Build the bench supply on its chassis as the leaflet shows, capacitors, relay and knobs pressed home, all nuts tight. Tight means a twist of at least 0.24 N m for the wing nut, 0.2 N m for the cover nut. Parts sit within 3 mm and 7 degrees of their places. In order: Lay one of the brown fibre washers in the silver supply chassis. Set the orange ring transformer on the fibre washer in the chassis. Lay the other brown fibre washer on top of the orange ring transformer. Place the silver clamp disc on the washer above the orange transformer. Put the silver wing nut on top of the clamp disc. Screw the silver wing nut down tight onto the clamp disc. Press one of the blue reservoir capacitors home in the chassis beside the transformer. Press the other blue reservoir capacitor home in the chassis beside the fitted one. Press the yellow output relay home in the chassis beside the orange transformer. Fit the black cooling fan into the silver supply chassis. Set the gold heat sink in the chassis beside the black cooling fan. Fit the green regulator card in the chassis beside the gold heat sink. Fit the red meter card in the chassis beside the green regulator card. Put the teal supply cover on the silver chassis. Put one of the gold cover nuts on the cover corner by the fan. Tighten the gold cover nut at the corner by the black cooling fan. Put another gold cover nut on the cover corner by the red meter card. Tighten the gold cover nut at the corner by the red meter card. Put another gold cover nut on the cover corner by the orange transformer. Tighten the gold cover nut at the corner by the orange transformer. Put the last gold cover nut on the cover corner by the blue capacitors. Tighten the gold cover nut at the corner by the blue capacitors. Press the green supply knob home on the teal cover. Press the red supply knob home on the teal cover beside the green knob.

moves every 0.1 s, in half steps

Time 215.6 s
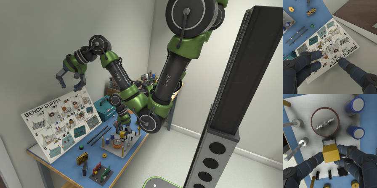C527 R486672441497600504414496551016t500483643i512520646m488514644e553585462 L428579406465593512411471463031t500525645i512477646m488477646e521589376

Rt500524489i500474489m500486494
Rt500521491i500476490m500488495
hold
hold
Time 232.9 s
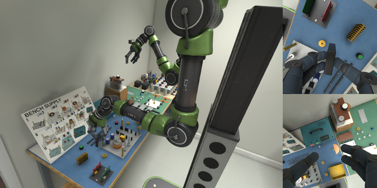C527 R486578527468593520565506576042t500470645i512529647m488529646e562586487 L458653411501600499400501508010t500514644i512488646m488486646e546590362

L556490628500524496500
L556500628500524496500
L557512626500524496500
L555520626502524497500
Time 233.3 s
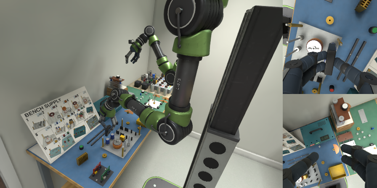C527 R486578527468593520565506576042t500470645i512529647m488529646e562586487 L466653431503600498402503521010t500514644i512488646m488486646e540591364

L554530625502522497500
L553540622502522497500
L551548614501522498500
L545550603501520498500
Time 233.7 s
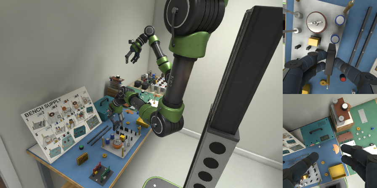C527 R486578527468593520565506576042t500470645i512529647m488529646e562586487 L474659449504600497405504532010t500514644i512488646m488487646e534591372

L538542583501518498500
L528532560501512498500
L517518535503508499500
hold
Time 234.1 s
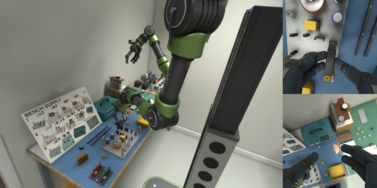C527 R486578527468593519565506576042t500470645i512529647m488529646e562586487 L479665461504600497408505539010t500514644i512488646m488487646e531590379

hold
hold
hold
hold
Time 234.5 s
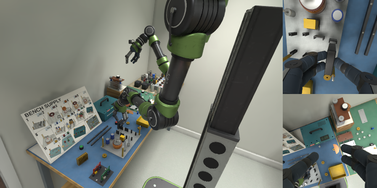C527 R486578527468593519565506576042t500470645i512529647m488529646e562586487 L479665461504600498408505540010t500514644i512488646m488487646e531590380

L499508497501500498500
L498516496502498497500
L498520496
L499516497
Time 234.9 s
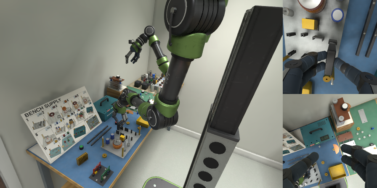C527 R486578527468593519565506576042t500470645i512529647m488529646e562586487 L479667461506600499408506539010t500514644i512488646m488487646e530590380

L501512498500500500500
L501508498
L501506498
Lt500487495m500512495
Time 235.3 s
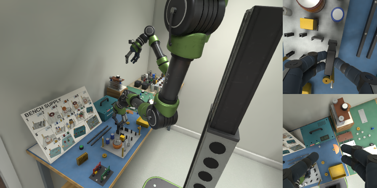C527 R486578527468593519565506576042t500470645i512529647m488529646e562586487 L479669461506600498408506539010t500514644i512488646m488487646e530590381

hold
hold
hold
L501508498
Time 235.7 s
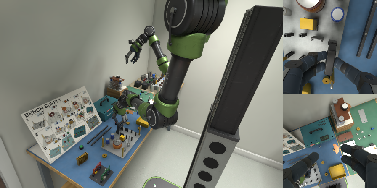C527 R486578527468593519565506576042t500470645i512529647m488529646e562586487 L479669461506600498408506539010t500514645i512488646m488487646e530590381

L501518498
L501528498
L501530498
L502526497
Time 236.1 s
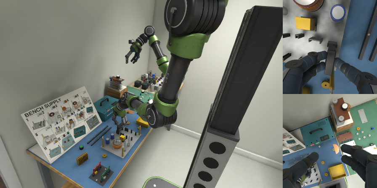C527 R486578527468593519565506576042t500470645i512529647m488529646e562586487 L479674461506600498408506539010t500514645i512488646m488487646e529590382

L502518497
L502510497
hold
hold
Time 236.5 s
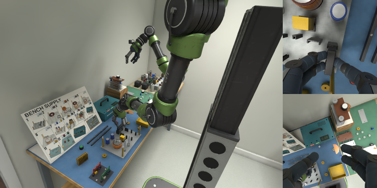C527 R486578527468593519565506576042t500470645i512529647m488529646e562586487 L479675461506600498408506539010t500514645i512488646m488487646e529589382

hold
Lt500490497i500510496m500509497
Lt500497499i500504499m500503499
Lt500501500i500499500m500499500
Lt500502500i500498500m500498500
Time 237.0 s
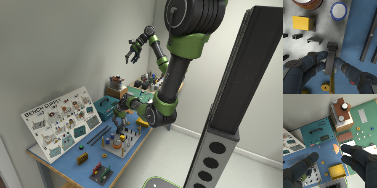C527 R486578527468593519565506576042t500470645i512529647m488529646e562586487 L479675461506600498408506539012t500515645i512487647m488486646e529589382

Lt500503500i500497500m500497500
Lt500503500i500497500m500497500
Li500497500
Li500496500m500498500
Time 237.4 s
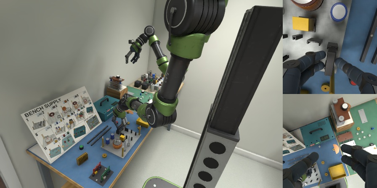C527 R486578527468593519565506576042t500470645i512529647m488529646e562586487 L479676461506600498408506539019t500519645i512484647m488482646e529589382

Lt500501500
Lt500501500m500499500
Lm500499500
L501490498t500501500
L501480498
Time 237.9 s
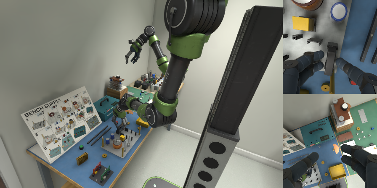C527 R486578527468593519565506576042t500470645i512529647m488529646e562586487 L479675461506600498408506539022t500520645i512481647m488481646e529589382

L501464498
L501452498
L501450498
L501456498
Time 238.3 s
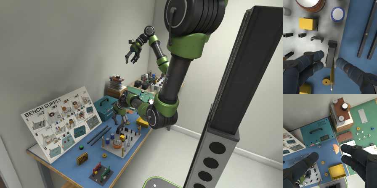C527 R486578527468593519565506576042t500470645i512529647m488529646e562586487 L479669461506600499408506539022t500520645i512481647m488481646e530590380

L501472498
hold
hold
hold
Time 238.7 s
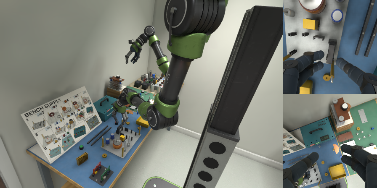C527 R486578527468593519565506576042t500470645i512529647m488529646e562586487 L479666461506600498408506539022t500520645i512481647m488481646e530590380

hold
L493492487500492500500t500509500i500491499m500491500
L484482471500484500500t500517500i500483499m500483500
L468470447499470502500t500523500i500477500m500477500
L454460426498456503500i500482500m500482500
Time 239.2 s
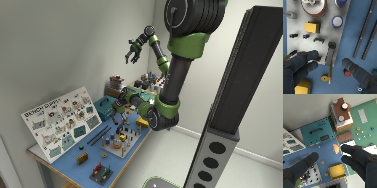C527 R486578527468593519565506576042t500470645i512529647m488529646e562586487 L477663457506600499406506533051t500535645i512467646m488467647e531590378

L443454410498446503500t500510500
L436456397498440503500
L432462393498436503500
L430472389495436504500
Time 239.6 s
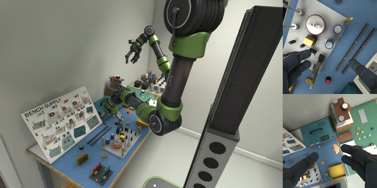C527 R486578527468593519565506576042t500470645i512529647m488529646e562586487 L468657445505600500400505506071t500545645i512457646m488457647e533591373

L429482386495434504500
L429492386497436505500
L429504386498434503500
L428516388498436503500
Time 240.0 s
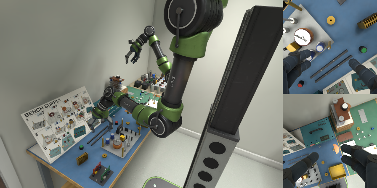C527 R486578527468593519565506576042t500470645i512529647m488529646e562586487 L455655425503600500406503466072t500545645i512456646m488456647e533591372

L430528389498436503500
L432540393498436503500
L438548398498438503500
L444550408498444503500
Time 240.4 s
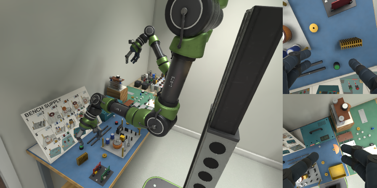C527 R486578527468593519565506576042t500470645i512529647m488529646e562586487 L443661408502600501424502435072t500545645i512456646m488456647e528590374

L454542426498456503500
L466532446498468503500
L481518469499480502500
L493508484
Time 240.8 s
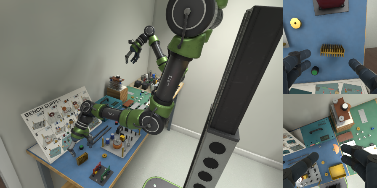C527 R486578527468593519565506576042t500470645i512529647m488529646e562586487 L437667398501600500439500420072t500545645i512456646m488456647e523590375

hold
hold
hold
L504516498
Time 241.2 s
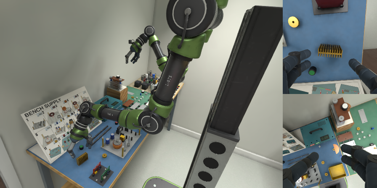C527 R486578527468593519565506576042t500470645i512529647m488529646e562586487 L436667397500600500441500419072t500545645i512456646m488456647e522589375

L504532498
L504544498
L504546498499498502500
L501540498
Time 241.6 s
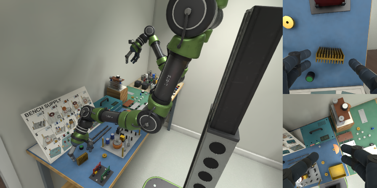C527 R486578527468593519565506576042t500470645i512529647m488529646e562586487 L437674397500600500441500419072t500545645i512456646m488456647e521589376

L501530498
hold
L503508499
hold
